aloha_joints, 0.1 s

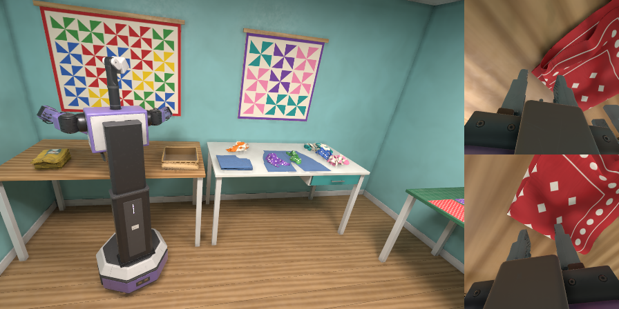R joints 85 41 62 121 43 75 136, 375 -114 60, 9 3 -100, 93 35 10, 38. L joints 93 25 54 111 61 57 -86, 391 42 53, 5 -14 -99, 32 -93 15, 41. Torso joints 834. Base. Camera -1484 265 881, 72 -57 -39, -59 -80 9
[1.624, 0.435, 0.945, 1.933, 1.063, 0.995, -1.502, 0.43, 1.490, 0.714, 1.075, 2.108, 0.749, 1.301, 2.376, 0.41, 0.834, 0.000, 0.000, 0.000]

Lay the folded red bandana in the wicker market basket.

[1.613, 0.402, 0.945, 1.904, 1.068, 1.010, -1.494, 0.43, 1.452, 0.696, 1.051, 2.173, 0.647, 1.319, 2.500, 0.41, 0.834, 0.000, 0.000, 0.000]
